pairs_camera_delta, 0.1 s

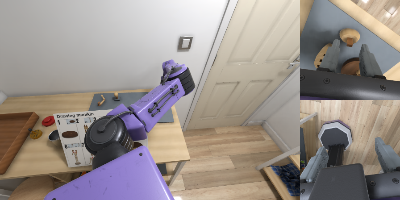R 481 361 142, 0 69 73, 47 64 -61, 94. L 116 -53 908, 0 69 72, 44 65 -62, 39. Base. Head 62 47. Camera 722, 0 -69 -73

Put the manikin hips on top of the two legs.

R: position x=+0 y=+0 z=+0 | L: position x=+0 y=+3 z=+4 | base forward=+0 left=+0 turn_left=+0.0
